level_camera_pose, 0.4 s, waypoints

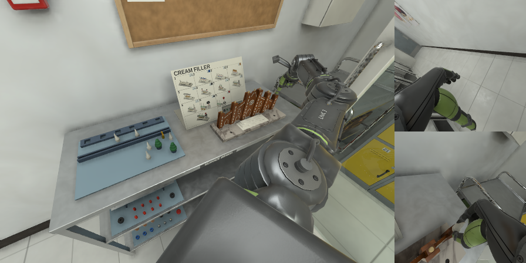R 442 424 726, -13 99 10, 54 -1 84, 8, tips 15 30 124, 16 59 126, 7 45 62, -10 42 56, -22 42 51. L -492 309 -310, -1 100 0, 99 1 -10, 96, tips 15 12 123, 21 -106 124, 4 -106 125, -13 -107 122, -28 -104 102. Base. Head -52 46. Camera 565, 0 72 70, 100 0 0
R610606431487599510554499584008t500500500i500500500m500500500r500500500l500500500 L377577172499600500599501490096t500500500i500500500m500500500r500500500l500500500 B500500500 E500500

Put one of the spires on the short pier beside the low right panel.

R611609432487599510554499584000t501508498i501492498l501500500
